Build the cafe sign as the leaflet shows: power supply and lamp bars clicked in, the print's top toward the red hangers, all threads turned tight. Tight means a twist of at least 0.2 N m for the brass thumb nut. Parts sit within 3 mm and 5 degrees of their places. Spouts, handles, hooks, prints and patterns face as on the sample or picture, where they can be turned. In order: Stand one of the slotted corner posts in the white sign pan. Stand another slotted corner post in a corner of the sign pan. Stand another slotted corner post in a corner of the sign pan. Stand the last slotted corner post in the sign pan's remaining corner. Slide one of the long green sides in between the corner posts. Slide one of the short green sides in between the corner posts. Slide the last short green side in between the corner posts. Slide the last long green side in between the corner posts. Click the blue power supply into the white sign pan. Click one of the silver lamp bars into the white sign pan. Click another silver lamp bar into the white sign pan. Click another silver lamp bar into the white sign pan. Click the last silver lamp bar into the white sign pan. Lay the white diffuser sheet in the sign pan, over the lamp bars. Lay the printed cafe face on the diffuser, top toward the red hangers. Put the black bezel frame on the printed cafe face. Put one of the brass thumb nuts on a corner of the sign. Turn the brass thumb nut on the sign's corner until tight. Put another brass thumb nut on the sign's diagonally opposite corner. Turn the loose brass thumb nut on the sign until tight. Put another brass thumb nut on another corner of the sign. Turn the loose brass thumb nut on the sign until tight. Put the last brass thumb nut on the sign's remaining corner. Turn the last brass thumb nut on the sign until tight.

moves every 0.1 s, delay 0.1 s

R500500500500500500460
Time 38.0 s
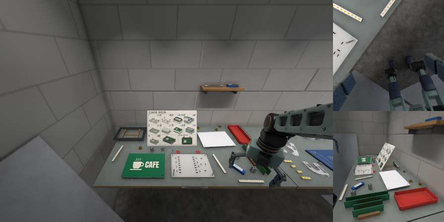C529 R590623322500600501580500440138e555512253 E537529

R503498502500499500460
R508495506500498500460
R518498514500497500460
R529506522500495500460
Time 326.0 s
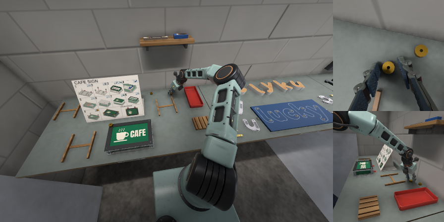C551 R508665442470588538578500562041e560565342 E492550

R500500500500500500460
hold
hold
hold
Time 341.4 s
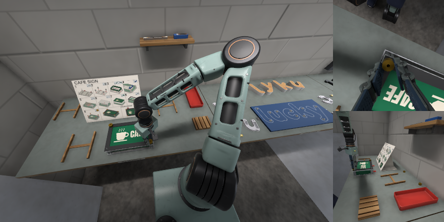C551 R474650318499600500434499425025e553541333 E492550

hold
R499500499500504500500
R499500499500523500500
R499500499499544500500
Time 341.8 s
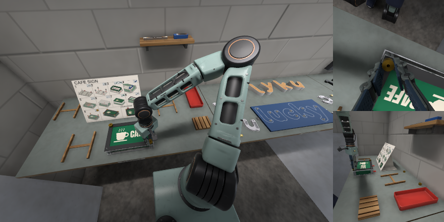C551 R474650318499600500429499429024e552540333 E492550

R499500499499555500500e489479487
R499500498499557500500
R498500498499557500500e486479486
R498500498499557500500
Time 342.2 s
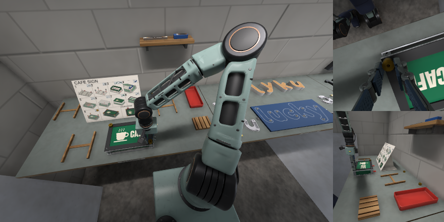C551 R475650318499600501400499500024e548532328 E492550

R498500498499557500500
R497500498499556500500e482480483
R497500498499556500500
R497500499499557500500e480483483
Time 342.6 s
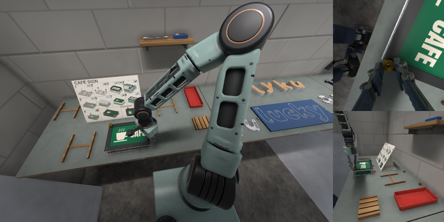C551 R475650318500600501434499575024e541522321 E492550

R497501499499557500500
R497501499499557500500
R497501500500557500500e481487483
R497501500500556500500
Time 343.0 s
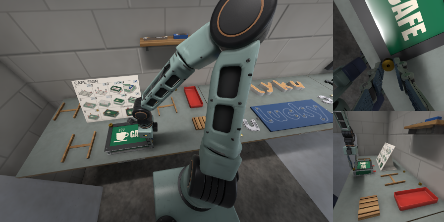C551 R475650318501600501511499599024e533515313 E492550

R497501500500557500500
R497501500500557500500
R498501501500557500500
R498501501500557500500e487494488
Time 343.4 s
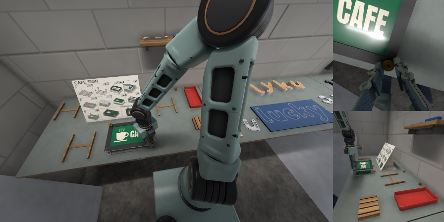C551 R475650318502600500581499559024e525510305 E492550

R498501501500557500500
R499501501501556500500
R499501501501558500500
R500501501500558500500e489497490
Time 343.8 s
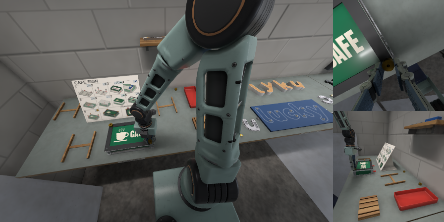C551 R474650318501600499598499479024e520508300 E492550

R500501501500557499500
R500501501500557499500
R501501501500556499500
R501501501500553499510e493499493
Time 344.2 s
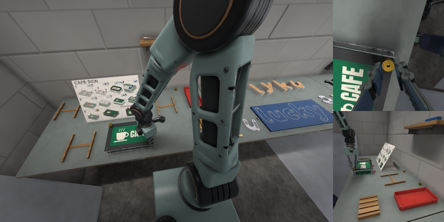C551 R474650318499600499550499413024e515506295 E492550

R501501500500535499508
R501501500500514499500
hold
R501501500500501500500
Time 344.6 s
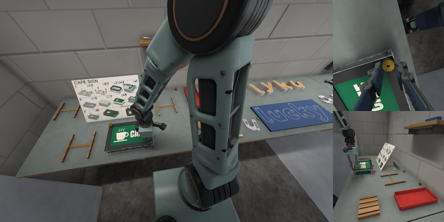C551 R474650318499600499510499401026e514506293 E492550

hold
hold
R500500500
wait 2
R500500500500477500500
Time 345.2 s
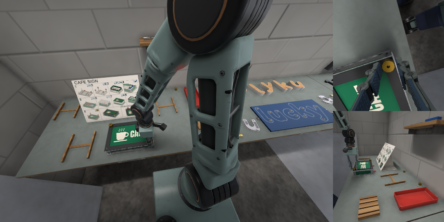C551 R474650318499600499510499400032e513506293 E492550

R500500500500453500500
R500500500500444500500
R500500500500444500500
R500500500500444500500e511503513
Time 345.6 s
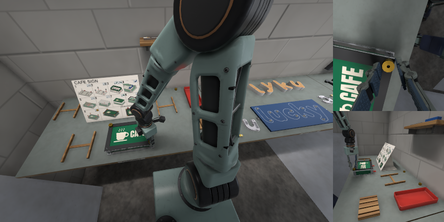C551 R474650318500600499568499427032e515506295 E492550

R500500500500444500500
R500500500500445500500
R499500500500445501500
R499500500500445501500e514506513
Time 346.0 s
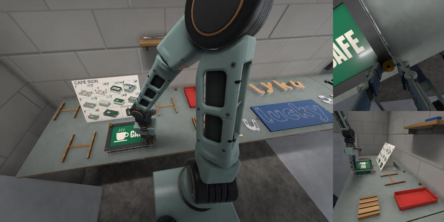C551 R474650318501600500600499501032e520508300 E492550

R500500500500444500500
R500500500500444500500
R500500500500444500500e516509516
R500500500500444500500
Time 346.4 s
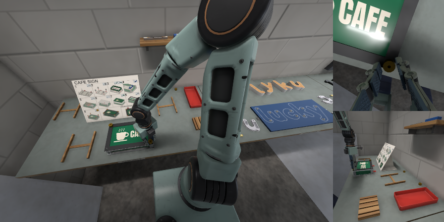C551 R474650318501600501566499575032e526510306 E492550

R500500500500444501500
R500500500500444501500e519513518
R500500500501445500500
R500500500501444500500e519517520
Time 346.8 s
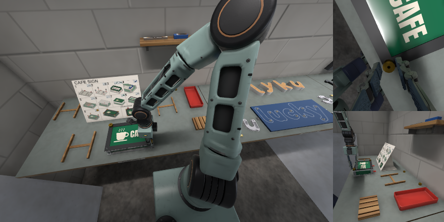C551 R474650318500600501488499599032e533515313 E492550

R500500500500445500500
R500500500500444500500
R499500500500445501500
R500501500501445501500e518522518
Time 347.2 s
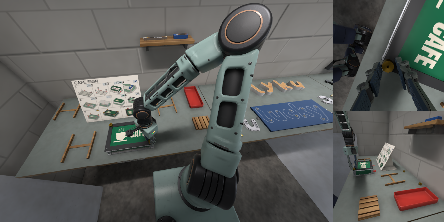C551 R474650318499600501419499558032e541523321 E492550

R501501500501445500500
R500500500501444500500
R499500500500443500500e514524515
R500500500500445500500
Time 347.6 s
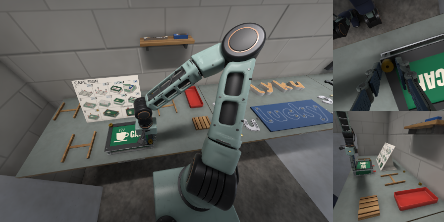C551 R474650318499600501402499479032e548532329 E492550

R500500500500449500500
R500500500501467500500
Re503506504
hold
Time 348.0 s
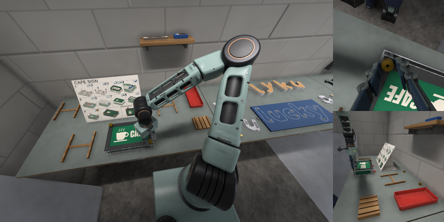C551 R474650318499600500432499427032e552540333 E492550

R500500500500500500467
hold
hold
hold
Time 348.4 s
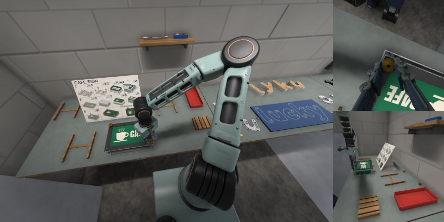C551 R475650318499600500432500427025e552541334 E492550

hold
hold
R499500499499504501500
R499500499499524501500
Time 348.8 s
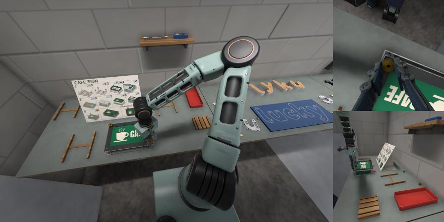C551 R475650318499600500432500427024e552541334 E492550

R499500499499545500500
R498500499499554500500e490480488
R498500499499556500500
R498500499499557500500
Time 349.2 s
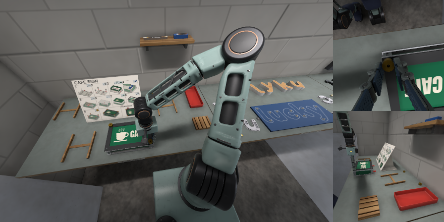C551 R474650318499600501402499482024e549534330 E492550

R498500499500557500500e485478485
R498500499500557500500
R498500499499556500500
R497500499499556500500
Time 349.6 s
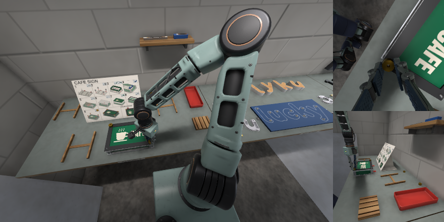C551 R475650318500600501421499561024e543525323 E492550

R497500499499557500500e481482482
R497500499500557500500
R497500499500557500500e481485483
R498500500500557500500
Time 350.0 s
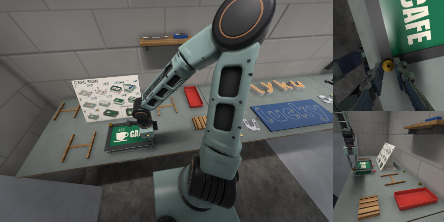C551 R475650318501600501492499600024e535517315 E492550

R498500500500557501500
R498500500500557501500
R498501500500557500500e484491485
R498501500500556500500
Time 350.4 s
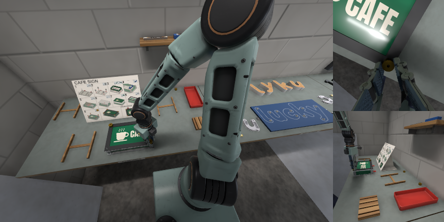C551 R475650318501600501569499572024e527511307 E492550

R498501501500557500500
R499501501500557500500
R499501501500557500500e488495489
R499501501500557499500
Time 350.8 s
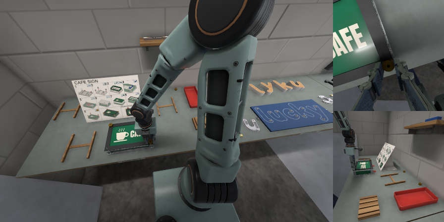C551 R474650318501600499600499497024e521508301 E492550

R500501501500556499500
R500501501500556499500
R500501501500556499500e491498491
R500501501500556499500
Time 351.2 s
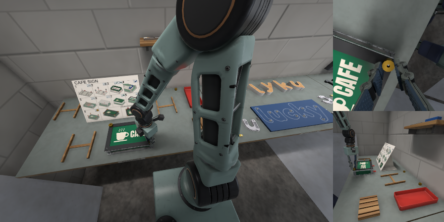C551 R474650318500600499565499424024e516507297 E492550

R501501500500556499500
R501501500500556499500
R501501500500553499510
R501501500500534499508
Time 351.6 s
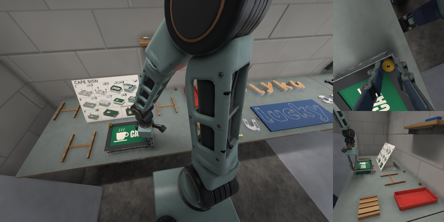C551 R474650318499600500487499401024e513506292 E492550

R500501500500514500500
R500500500
hold
hold
